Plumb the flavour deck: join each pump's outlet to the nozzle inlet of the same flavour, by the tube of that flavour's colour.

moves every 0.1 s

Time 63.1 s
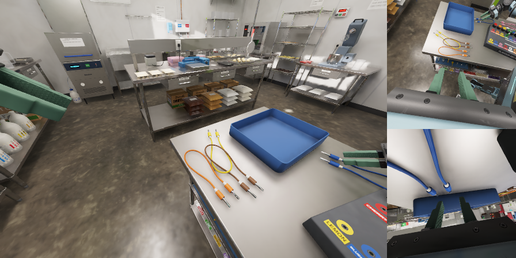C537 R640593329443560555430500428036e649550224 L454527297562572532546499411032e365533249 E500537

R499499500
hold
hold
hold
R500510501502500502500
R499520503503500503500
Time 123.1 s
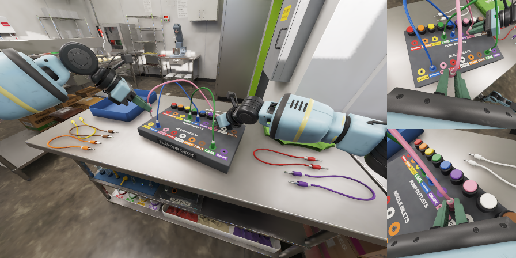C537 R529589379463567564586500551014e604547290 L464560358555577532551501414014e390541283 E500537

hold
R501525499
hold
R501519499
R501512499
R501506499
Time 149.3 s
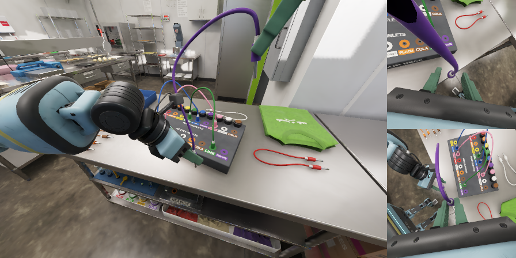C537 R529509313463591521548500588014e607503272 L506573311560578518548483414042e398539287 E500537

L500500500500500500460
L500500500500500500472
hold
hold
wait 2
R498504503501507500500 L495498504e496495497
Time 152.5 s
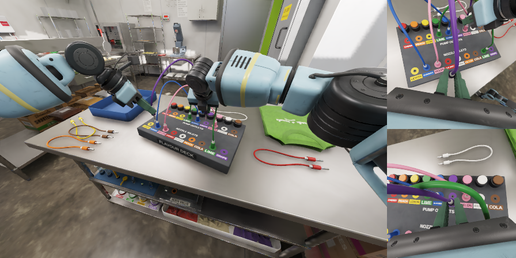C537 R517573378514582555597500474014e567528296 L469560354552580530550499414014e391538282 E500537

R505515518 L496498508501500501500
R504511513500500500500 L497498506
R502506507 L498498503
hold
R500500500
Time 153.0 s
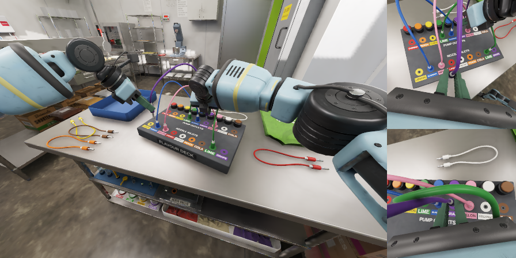C537 R519578384514582555597500475014e564533297 L467560357551580530550500414014e392538283 E500537

hold
hold
R500504500
R499508500
R499509500
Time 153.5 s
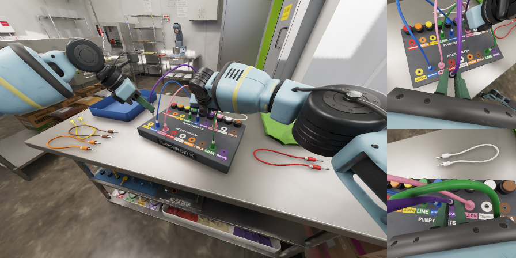C537 R518579384514582555597500475014e564534297 L467560357551580530550500414014e392538283 E500537

R499507500
R500506500
R500507500
R500508500
R500508500
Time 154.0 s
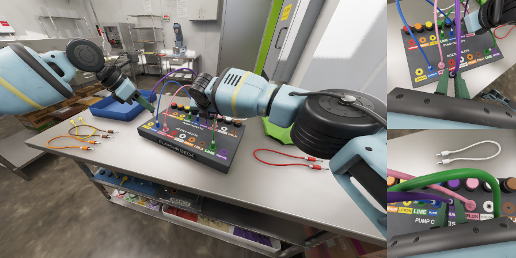C537 R518584384515582555597500475014e564536298 L467560357551580530550500414014e392538283 E500537

hold
hold
hold
R500507500
R499513500
R499518500
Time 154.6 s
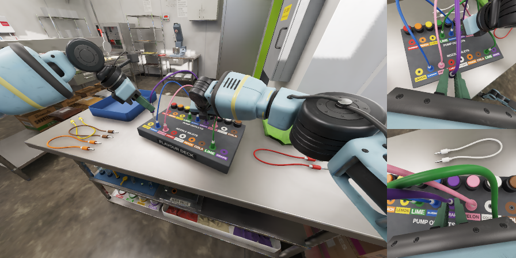C537 R518586384515582555597500474014e564537298 L467560357551580530550500414014e392538283 E500537

R499520499e500507501
R500524499e499508502
R500527500
R499523500
R499525500
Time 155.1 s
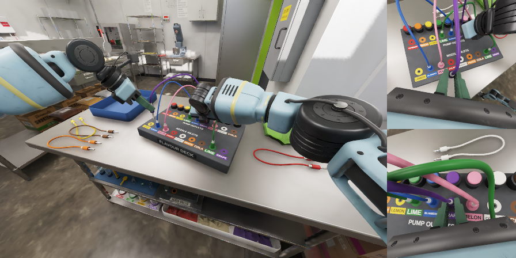C537 R518590385515581557597501474014e564539299 L467559357551580531550501414014e392538284 E500537

R499526500
L500502504
hold
hold
R499518500
R499511500
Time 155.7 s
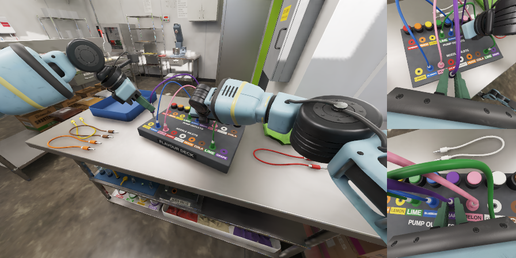C537 R518590385515580558597501474014e565539299 L467559357551580531550501414014e392538284 E500537

R499505500
R499500500
R499499500
hold
hold
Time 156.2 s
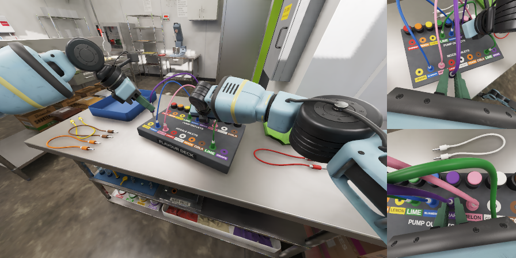C537 R518590384514582555597500474014e564538298 L467559357551580530550500414014e392537283 E500537

hold
R499499500499500500518
hold
hold
hold
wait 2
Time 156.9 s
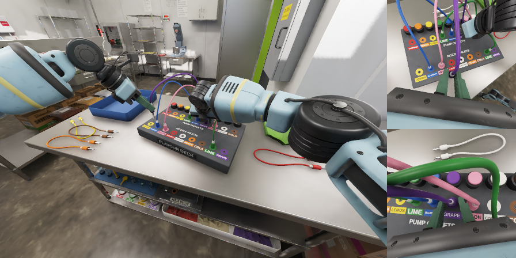C537 R518589384514583554597500475032e564538298 L467559357551580530550500414014e392538283 E500537

R500499499
R498489493
R497477487e509482498
R495465481e509473495
R494460476
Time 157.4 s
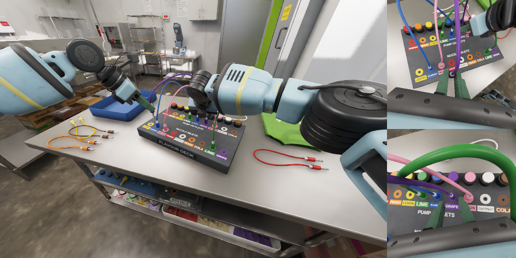C537 R517580379514583555597500475032e567532297 L467560357551580530550500414014e392538283 E500537

R492461469
R491463462 L502499499
R492469457500499500500 L509502495500499500500e500497500
R495471455500498501500 L518505491500498500500e501497501
R502467458500496501500 L527506486500497499500e504498503
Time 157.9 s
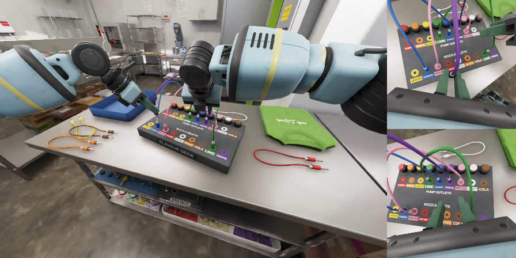C537 R513560356513582555597500477032e575518292 L473561354551580531552500415014e393537284 E500537

R507462462500495500500 L533508483500496499500e506498505
R510458466501495500500 L537508482500495500500e510496506
R511457468501494500500e513487491 L539509480500495500500e513495508
R513457469500493501500e523480481 L540510479500496500500e516495509
R514459468500492501500 L540510480500496500500
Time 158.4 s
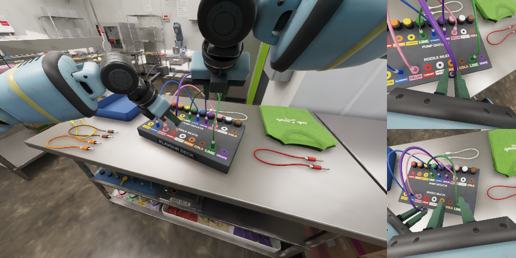C537 R519537337506581558599501489032e588506283 L493566344548580535559500420014e399535287 E500537

R516460466501489501500e530489481 L540508479501495499500
R520469465501484501500e538506487 L540510479500495499500
R528481466503475501500 L540510480500495500500
R533493466504468502500 L540509480500495500500
R536501466504465502500 L540510481500495500500e533493510
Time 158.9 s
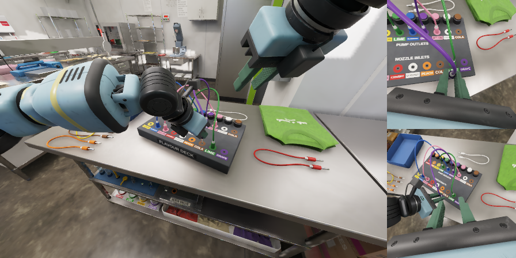C537 R531525320482578560597503525032e613509272 L512571333545580540566500425014e413533293 E500537

R535503466504464502500 L538510484500496500500
R532504468504466502500 L535511493500497500500
R529503470503468502500e541533463 L531512502500497500500
R526504474502473501500 L523512509
R523503478502477501500 L517510514
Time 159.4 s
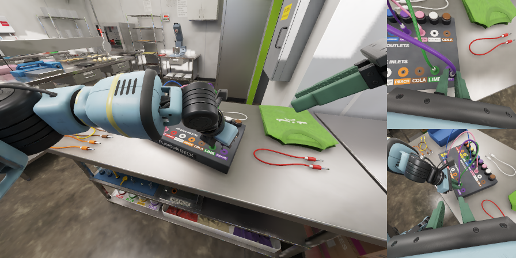C537 R549527301446573542562501578032e637528254 L531577332542580542571500429014e430532297 E500537

R517502483502482501500 L512508515
R513501487501486501500 L508506513
R507501493501492501500 L504504506
L501501502
hold
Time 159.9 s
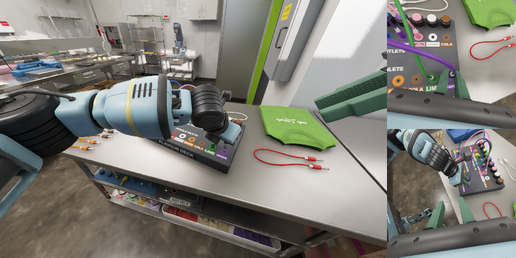C537 R554527297438571534548499588032e642534246 L534579336543580542571500429014e435535298 E500537

L499499500500499500500
hold
hold
L501504499
L501508498
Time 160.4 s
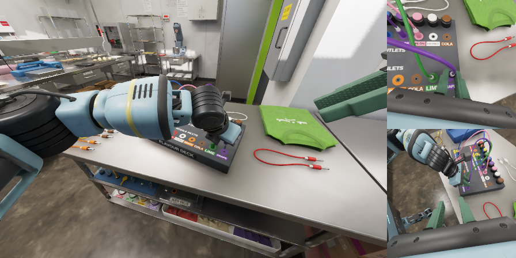C537 R554527297438571534548500588032e642534247 L534580336542580542571500430014e435535298 E500537

L500508499
L500506500
L500507500
L500508499
L500508499
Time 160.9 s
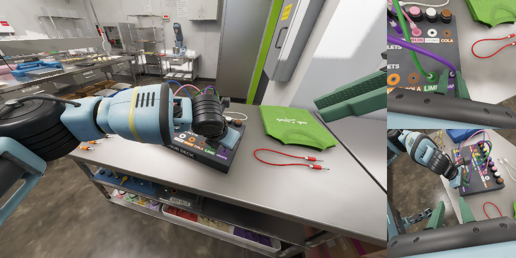C537 R554527297438571534548500588032e642534247 L534584335542580542571500430014e435538299 E500537

L500507500
hold
L500501500
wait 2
L500507500
L500513500e499503500
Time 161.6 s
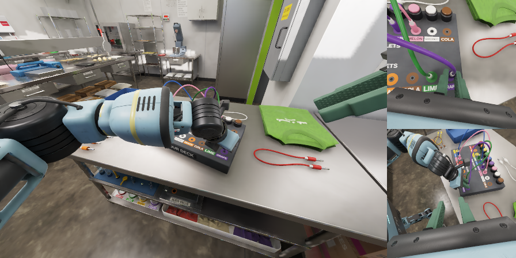C537 R554527297438571534548500588032e642534247 L534586335542580542571500430014e435539299 E500537

L500518500
L501523500
R501501501 L500524500
L500529500
L500533500
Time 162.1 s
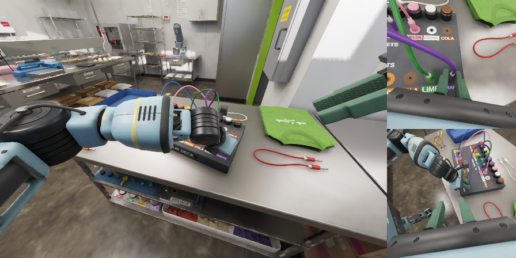C537 R554528297438571534548499588032e643534247 L535590336544578545571500430015e435542300 E500537

L500532500
hold
hold
hold
L500518500
L500511500
